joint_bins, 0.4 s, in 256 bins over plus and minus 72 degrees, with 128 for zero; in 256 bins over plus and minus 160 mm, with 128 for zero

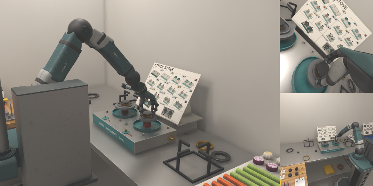R joints 86 27 111 6 0, 116 -564 160, 0 1 -100, 7 -100 -1, 63, tips 15 8 125, 24 86 125, 6 86 125. Torso joints 684. Base. Camera -1035 274 695, 79 -54 -29, -56 -83 1

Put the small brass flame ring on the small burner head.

128 122 126 136 128 167 128 128 128 128 128 128 128 128 128 128 128 128 128
